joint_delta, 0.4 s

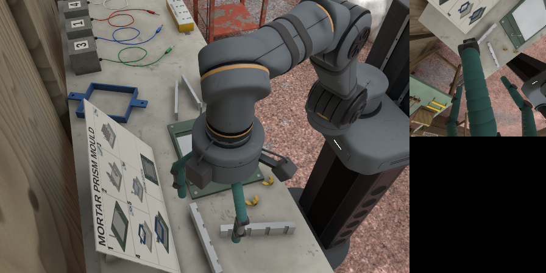R joints -30 4 24 63 -37 113 -11, 538 247 341, 0 0 -100, 0 -100 0, 128. Torso joints 816. Base. Camera 669 530 894, -21 -61 -77, -95 31 1

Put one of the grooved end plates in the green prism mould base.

R491512470567527446534460
